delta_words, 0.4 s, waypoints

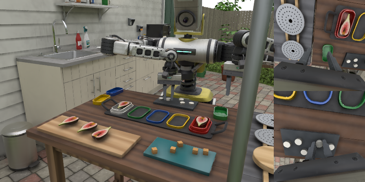R 156 370 1023, 0 100 0, -99 0 14, 22. L 389 278 813, 1 100 1, -83 0 56, 52. Base. Camera 407, 0 31 95, 100 0 0

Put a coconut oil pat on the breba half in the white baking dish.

R left 71 up 38 near 24 cw 7 close 3 L left 7 down 22 away 33 tipaway 4 ccw 6 tipright 2 open 18
